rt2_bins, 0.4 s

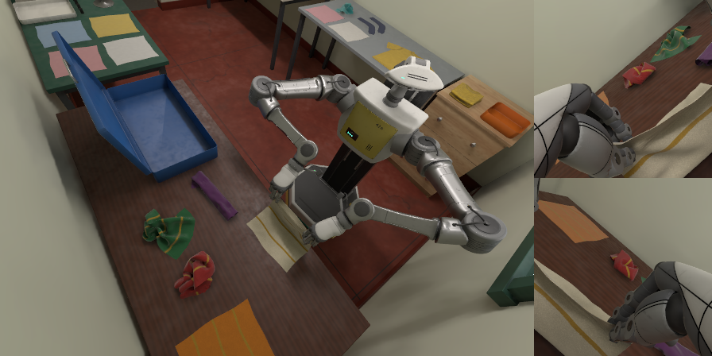R 644 -35 906, 20 1 -98, 98 5 20, 0, tips 18 46 136, 27 57 137, 7 55 137, -11 46 60. L 668 171 906, 21 -6 -98, -94 27 -22, 0, tips 18 -47 132, 26 -60 135, 7 -58 133, -11 -47 60. Base. Camera 1072 199 1776, -44 -32 -84, -74 66 14

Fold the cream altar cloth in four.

0 147 127 124 126 148 131 255 128 128 128 128 128 128 128 128 128 128 128 128 139 129 121 134 151 136 255 128 128 128 128 128 128 128 128 128 128 128 128 128 128 128
